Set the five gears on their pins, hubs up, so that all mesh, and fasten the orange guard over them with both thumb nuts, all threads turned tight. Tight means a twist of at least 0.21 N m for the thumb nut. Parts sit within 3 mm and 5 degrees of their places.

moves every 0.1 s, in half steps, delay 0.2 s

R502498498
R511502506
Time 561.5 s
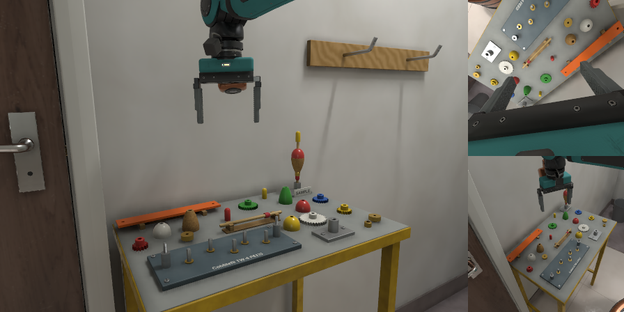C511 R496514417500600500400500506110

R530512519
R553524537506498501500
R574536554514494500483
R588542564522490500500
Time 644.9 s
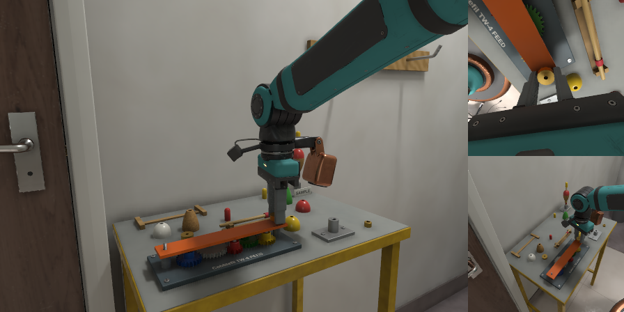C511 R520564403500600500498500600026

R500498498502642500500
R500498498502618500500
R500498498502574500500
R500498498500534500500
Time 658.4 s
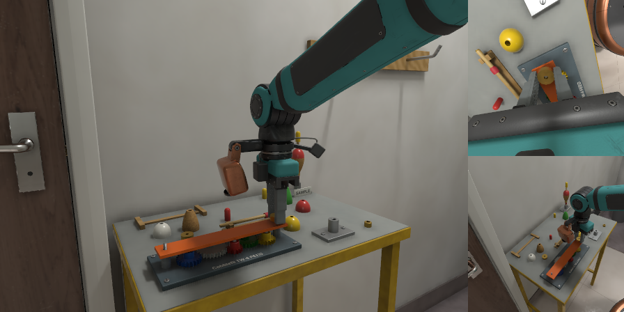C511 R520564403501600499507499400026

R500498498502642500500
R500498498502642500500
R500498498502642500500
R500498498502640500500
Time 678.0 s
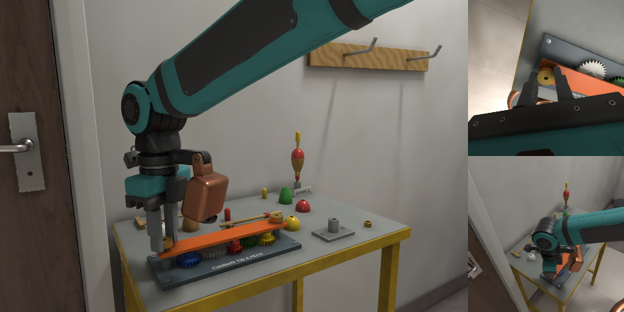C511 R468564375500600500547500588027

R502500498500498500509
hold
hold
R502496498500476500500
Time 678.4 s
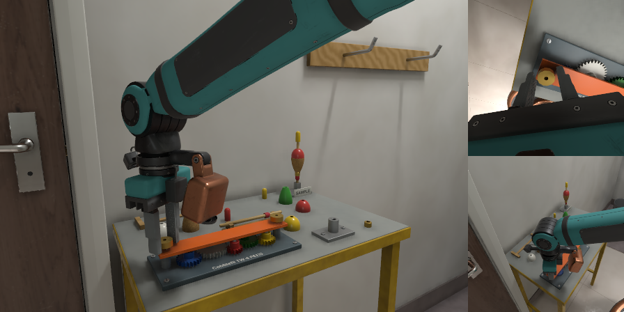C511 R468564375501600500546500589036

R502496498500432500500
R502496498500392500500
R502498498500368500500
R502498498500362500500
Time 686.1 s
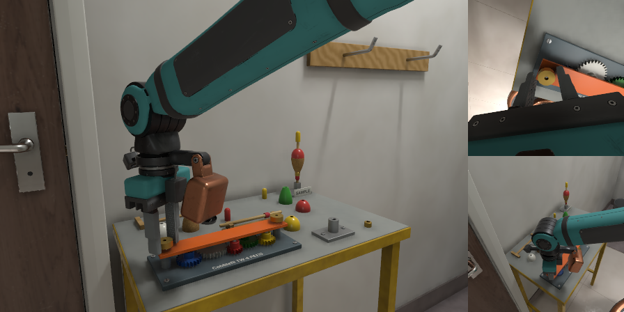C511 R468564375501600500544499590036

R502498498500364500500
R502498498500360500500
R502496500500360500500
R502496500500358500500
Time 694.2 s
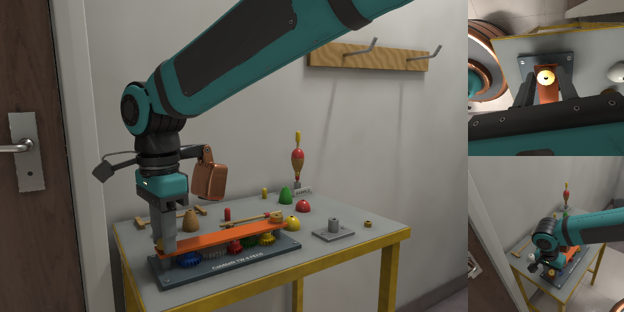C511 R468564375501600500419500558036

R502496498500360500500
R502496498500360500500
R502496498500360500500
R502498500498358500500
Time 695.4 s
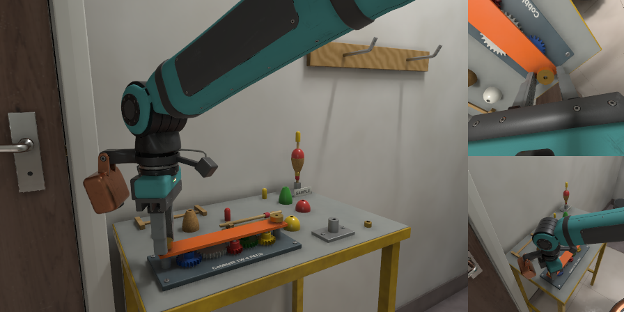C511 R468564375500600501527500404036

R502498500500358498500
R502498500500360498500
R502498500498360498500
R502496498498360500500
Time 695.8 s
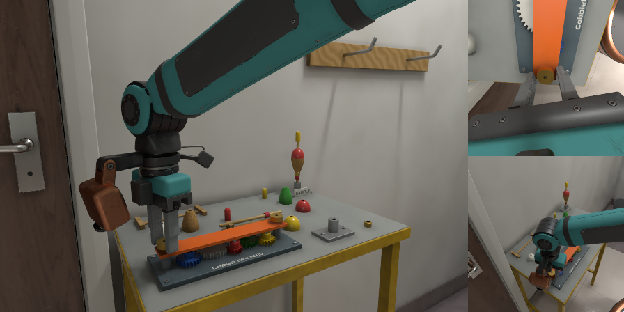C511 R468564375500600501584500446036

R502496498500360500500
R502496498500358500500
R502498498500384500500
R502498498500426498500
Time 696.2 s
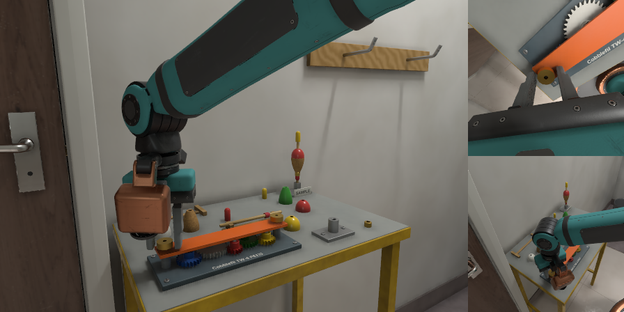C511 R469564375500600500594500534036

hold
hold
R502496498500500500464
hold
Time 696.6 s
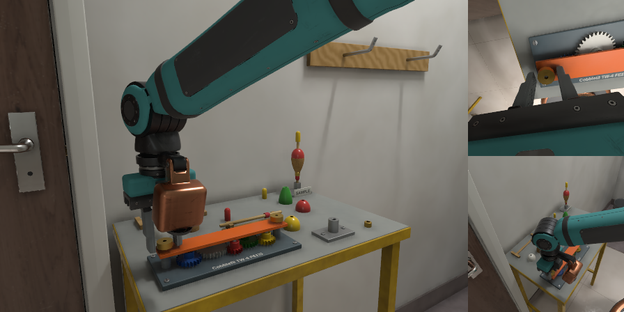C511 R469564375501600500584499554035

hold
hold
R500498498500524502500
R500498498500568502500
R500498498500608502500
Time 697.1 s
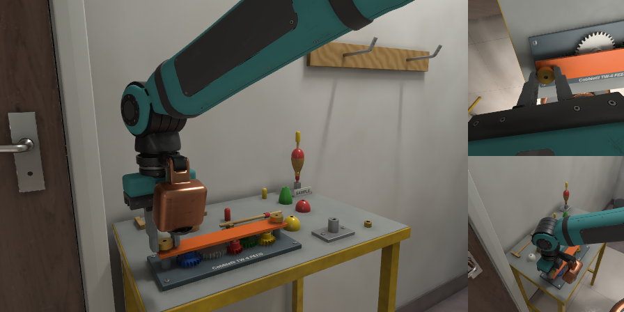C511 R469564375501600500585499553027

R500498498500632502500
R500498498502640502500
R502498498502642502500
R502498498502640502500
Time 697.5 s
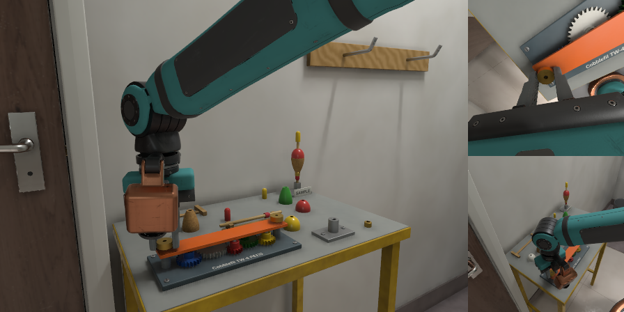C511 R469564375501600500600499496027

R502498498500640502500
R502498498500640502500
R502498498500642502500
R502498498502642502500
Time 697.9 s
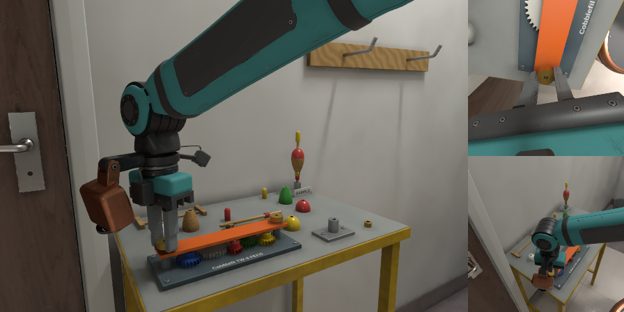C511 R468564375501600500565499424027

R502498498502642502500
R502498498502640500500
R502498498502640500500
R502498498502642500500
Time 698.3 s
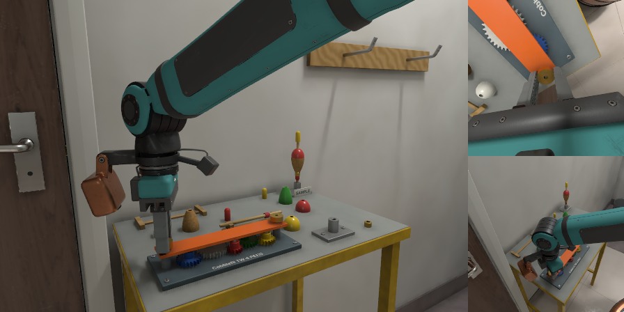C511 R468564375500600500479500402027

R502498498502642500500
R501498496502642500500
R501498496502640500500
R501498496502640500500
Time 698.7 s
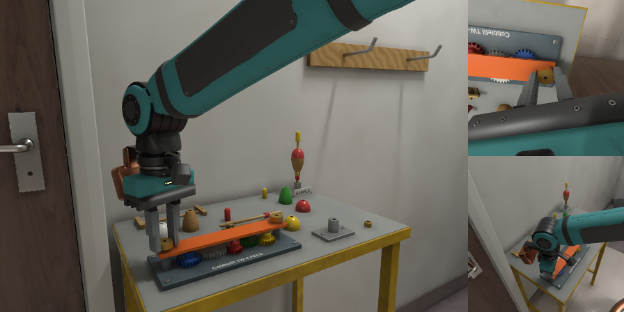C511 R468564375500600500419500441027

R501498496500640500500
R501498496500642500500
R501498496500642500500
R501498496500642500500
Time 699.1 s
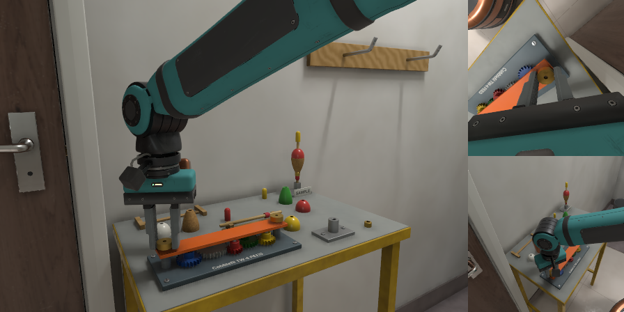C511 R469564375500600501402500518027

R501498496500640500500
R499498496500640500500
R499498496500640500500
R499498496500642502500
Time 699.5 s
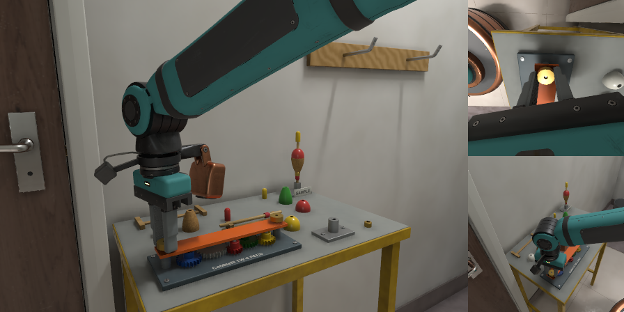C511 R469564375500600500447500585027

R499498496500642502500
R500498498500618502500
R500498498500572500500
R500498498500532500500
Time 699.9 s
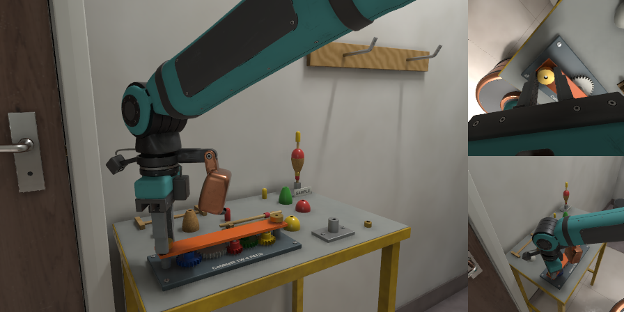C511 R469564375501600500526500597027

hold
hold
hold
R500498498502500500510
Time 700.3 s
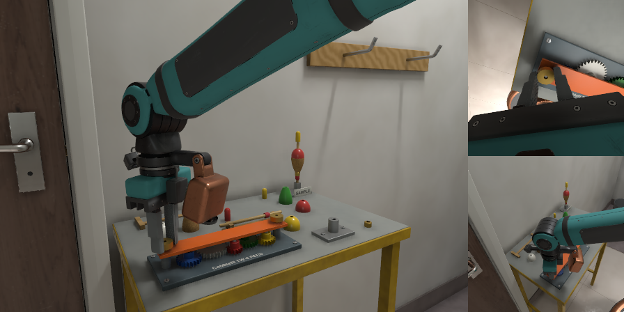C511 R469564375501600500547500589027

hold
hold
R502496498500498502500
R502496498500490502500
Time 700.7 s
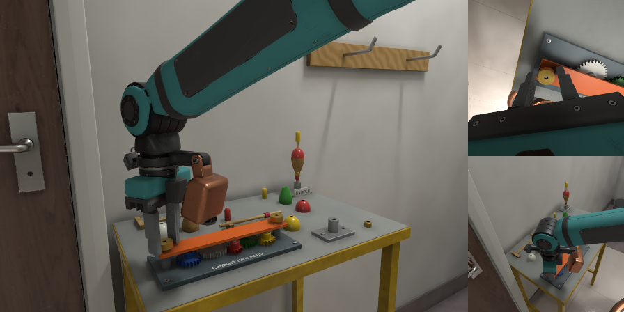C511 R468564375501600501547499588037

R502496498500454500500
R502498498500410500500
R502498500500378500500
R502498500500364500500
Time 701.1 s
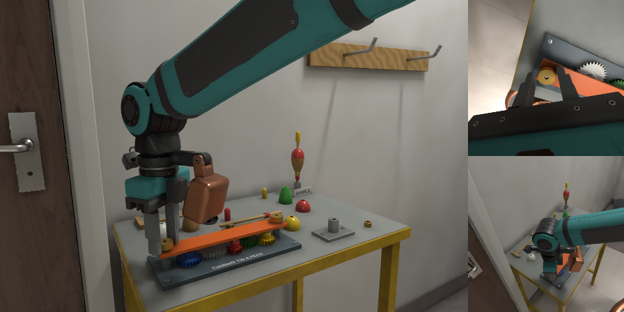C511 R468564375500600501526499596037

R502496498500360500500
R502496498500358500500
R502496498500358500500
R502496498500360500500
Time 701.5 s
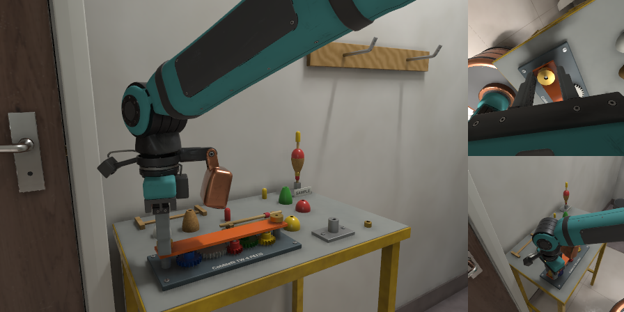C511 R468564375500600500458500591037

R502498498500360500500
R502498498500360500500
R502498498500358500500
R502498498500358500500
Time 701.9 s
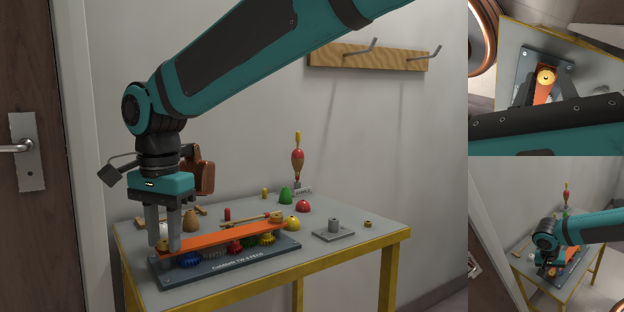C511 R468564375500600500405500531037

R502496498500358500500
R502496500500360500500
R502496500500360502500
R502498500500360502500
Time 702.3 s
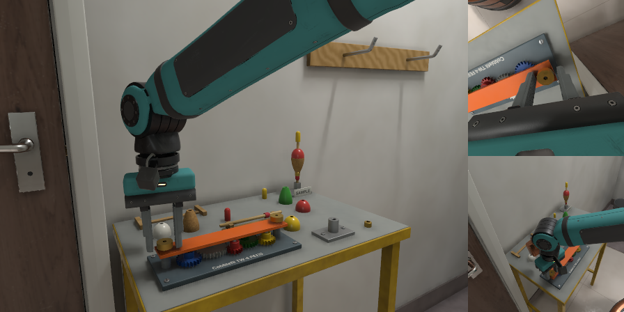C511 R468564375501600500413501451037

R502498498500360500500
R502498498500358500500
R502496498500358500500
R502496498498358500500
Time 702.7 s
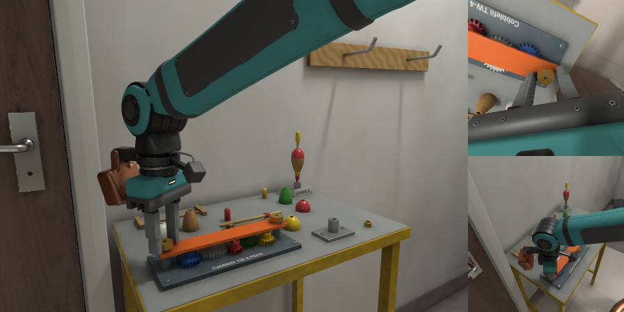C511 R468564375500600501486501401037

R502496498500360500500
R502498498500360498500
R502498500500360500500
R502498500500360498500
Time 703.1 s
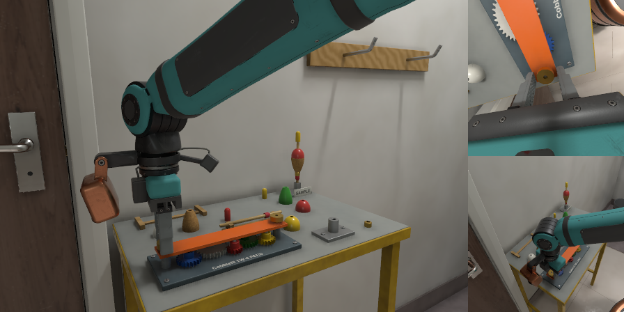C511 R468564375500600501563500423037

R502498500500358500500
R502498498500358498500
R502496498500358498500
R502496498500368498500
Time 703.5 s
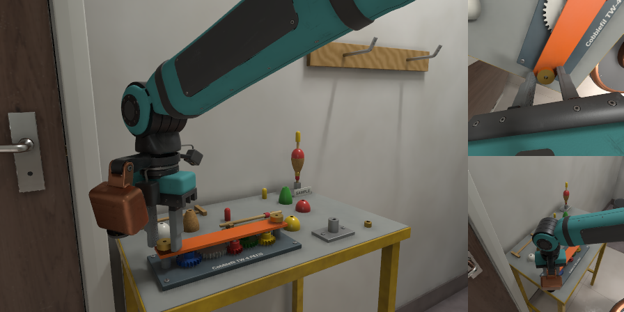C511 R469564375500600501600500494037

R502496498500406500500
R502498498500448500500
hold
R502498498500496500463
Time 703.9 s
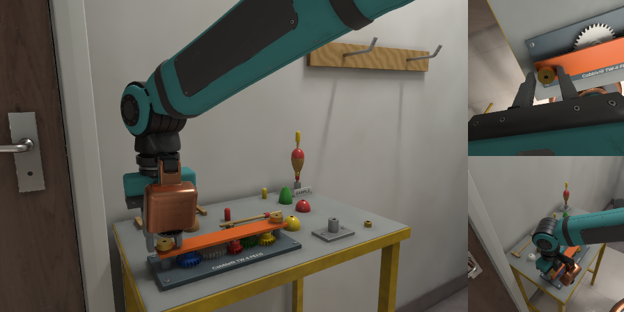C511 R469564375500600501587499550037

hold
hold
hold
R500496498500508500500
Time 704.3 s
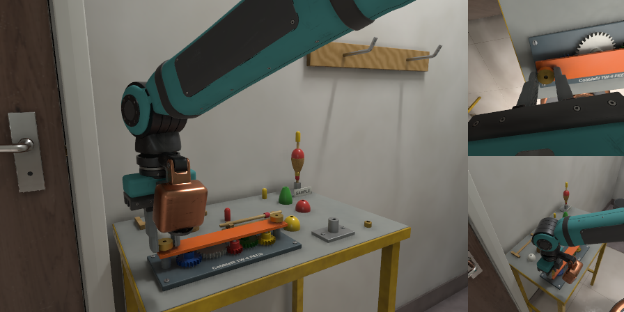C511 R469564375501600501584499554027

R500496498500546500500
R500496498500590500500
R500498498500622500500
R502498498500636502500
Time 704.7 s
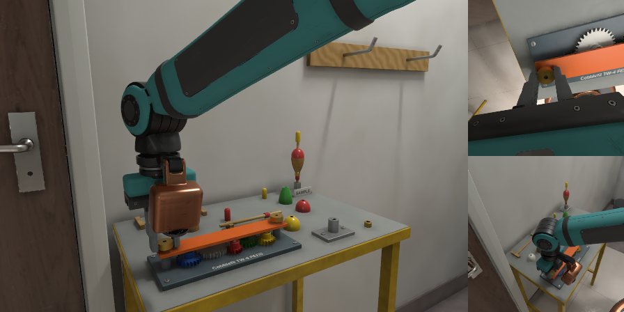C511 R469564375501600501594499535027

R502496498500640502500
R502496498500642502500
R502496498500642502500
R502496498502640502500
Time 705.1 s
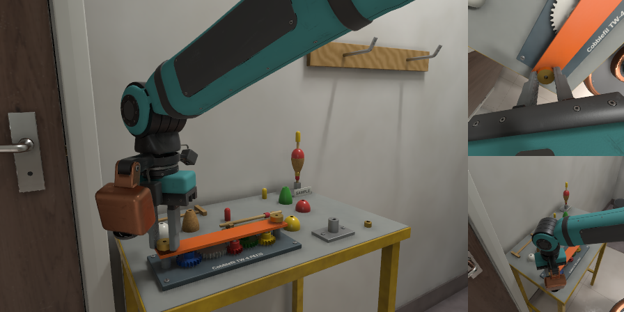C511 R468564375501600500590499457027

R502498498502640502500
R502498498502640502500
R502498498502642502500
R502496498502642500500
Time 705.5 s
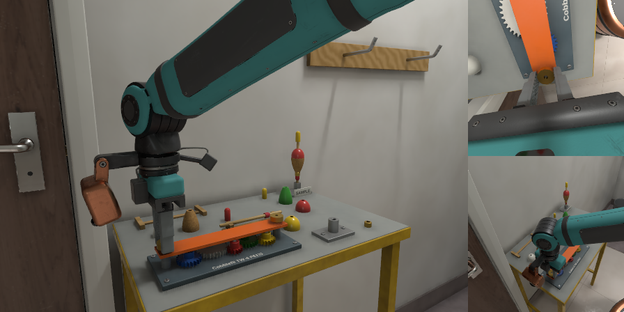C511 R468564375500600500530500405027

R502496498502640500500
R502496498502640500500
R502496498502640500500
R502498498502640500500
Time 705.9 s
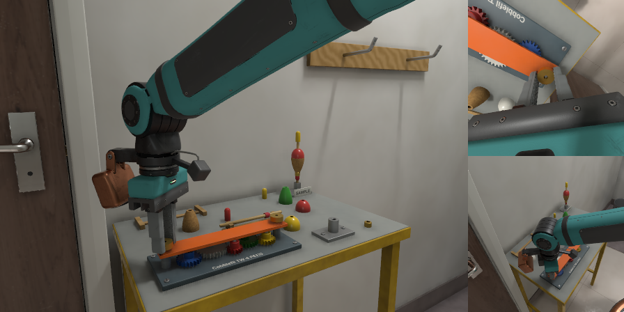C511 R468564375500600500451500413027

R501496496502640500500
R501496496502642500500
R501496496502642500500
R501496496500642500500
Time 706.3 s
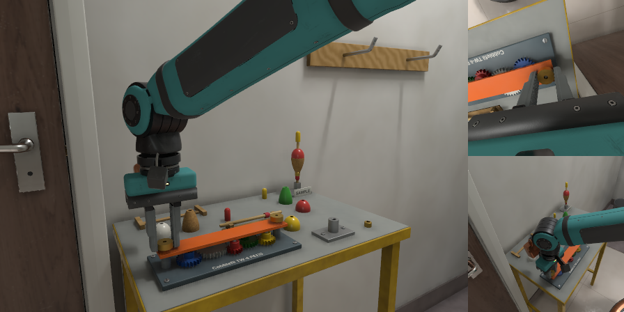C511 R468564375500600500401500487027

R501498496500640500500
R501498496500640500500
R501496496500640500500
R501496496500640500500
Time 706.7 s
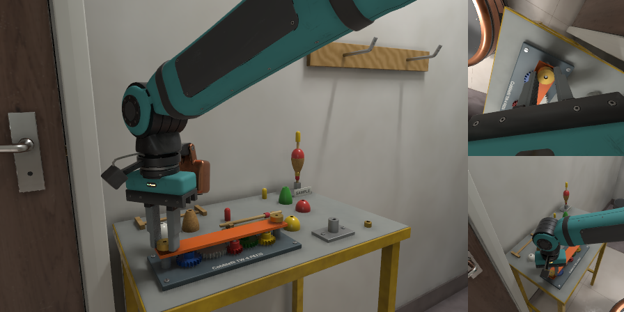C511 R469564375500600501417500555027

R499496496500640502500
R499498496500642502500
R502498498500644502500
R504498497500636500500
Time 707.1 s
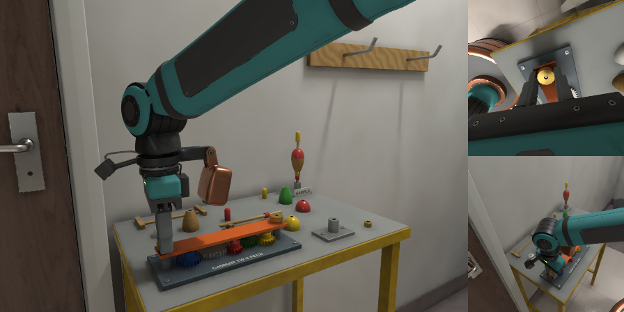C511 R468564375500600501493499600027

R504498497500596500500
R501498496500554500500
hold
hold
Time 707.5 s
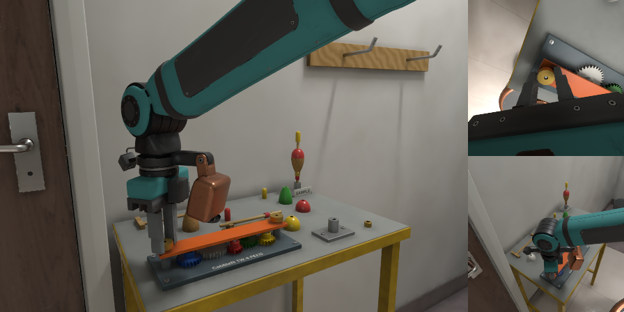C511 R468564375500600501542499591027

hold
hold
R502498498500500500510
hold
hold
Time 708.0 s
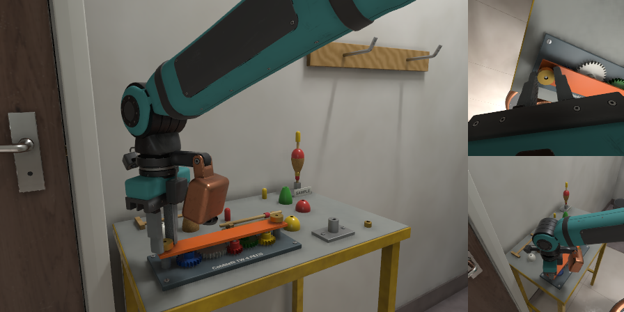C511 R468564375500600501545499590027

hold
R502484498
R502460498
R507430495503500504500
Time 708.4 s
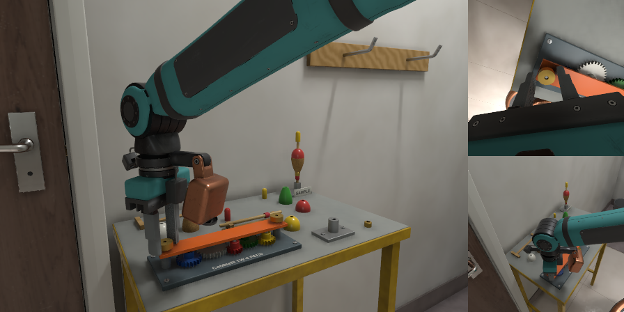C511 R468564375501600501545499590037

R514402487508500509500
R523390480515500518500
R528390475523500526500
R533400470526500532500
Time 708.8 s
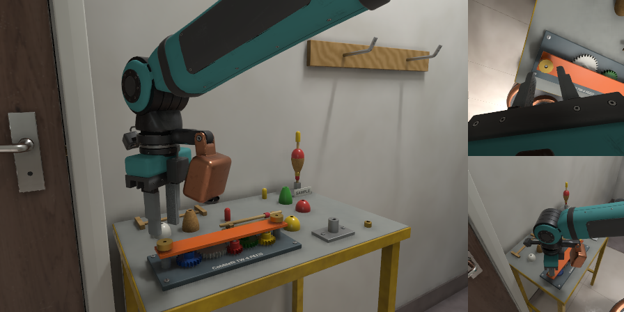C511 R470551374496600504545498589037

R535410470528500534500
R534420472526500530500
R530436474520500523500
R521454482513500514500
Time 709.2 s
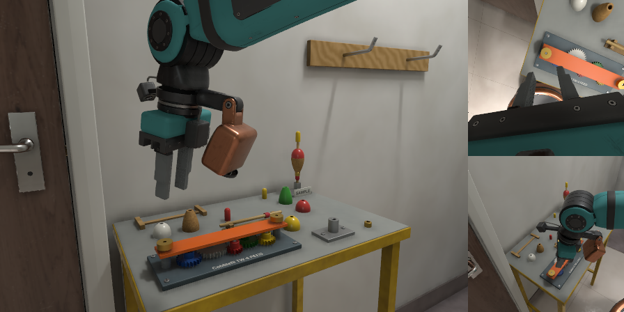C511 R475535369478596519546492589037

R512474488
R505488495503500504500
hold
R500498498
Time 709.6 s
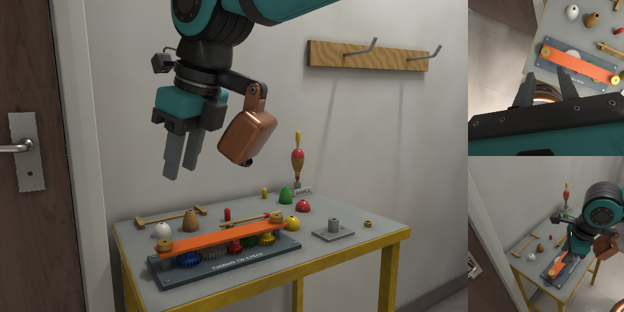C511 R478529367472593525546490588037

hold
hold
hold
hold
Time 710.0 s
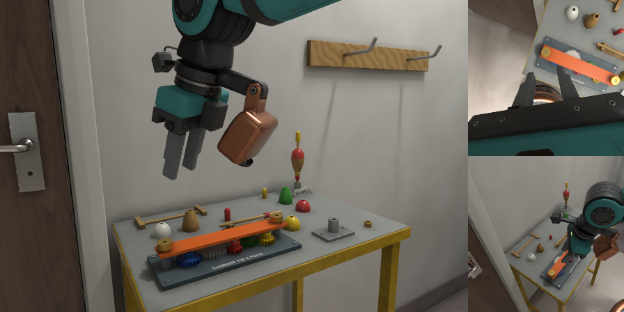C511 R478529367472593525546491588037

hold
hold
hold
hold
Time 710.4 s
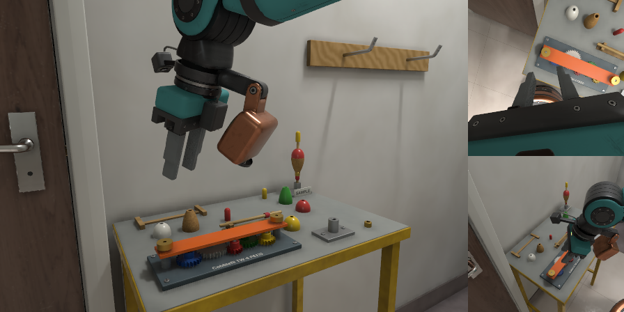C511 R478529367472593525546491588037

done
